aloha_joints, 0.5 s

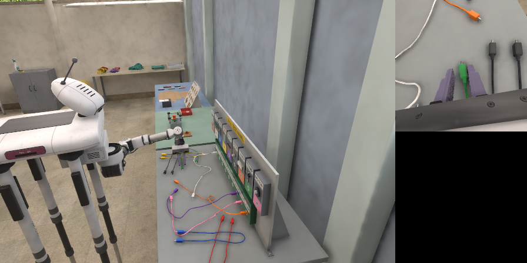R joints -84 79 81 96 55 95 81, 648 160 36, -10 -70 -71, -99 14 0, 25. Torso joints 565. Base. Camera 375 -1157 879, 26 87 -42, 95 -30 -4
[-1.457, 1.372, 1.417, 1.674, 0.968, 1.664, 1.418, 0.23, 0.565, 0.000, 0.000, 0.000]

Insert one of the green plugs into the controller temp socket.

[-1.460, 1.334, 1.452, 1.683, 1.007, 1.638, 1.435, 0.23, 0.565, 0.000, 0.000, 0.000]
